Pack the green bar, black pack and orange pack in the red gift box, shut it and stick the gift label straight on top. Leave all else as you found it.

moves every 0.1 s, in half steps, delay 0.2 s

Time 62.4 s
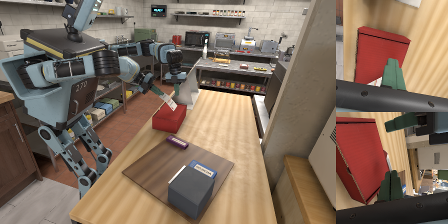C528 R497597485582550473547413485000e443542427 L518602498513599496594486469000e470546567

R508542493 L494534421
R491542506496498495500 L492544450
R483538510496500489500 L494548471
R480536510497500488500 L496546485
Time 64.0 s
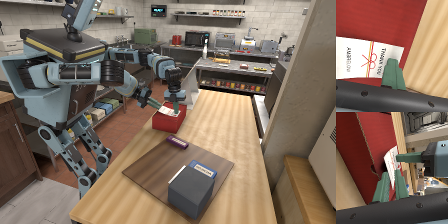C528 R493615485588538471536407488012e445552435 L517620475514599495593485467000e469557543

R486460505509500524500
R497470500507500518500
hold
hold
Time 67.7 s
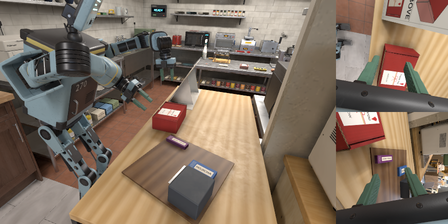C528 R480596450579555474552417482050e427532395 L504587519513599495594486467050e462537592

hold
hold
hold
hold
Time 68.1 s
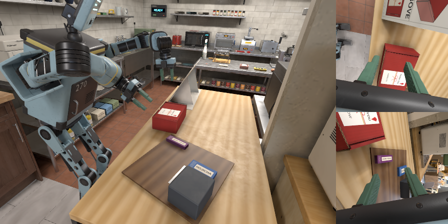C528 R480596450579555474552417482050e427532395 L504587519513599495594486467050e462537591

hold
hold
hold
hold
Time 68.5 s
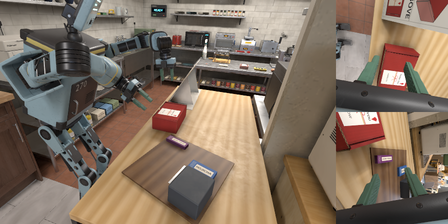C528 R480596450579555474552417482050e427532395 L504587519513599495594486467050e462537591

done
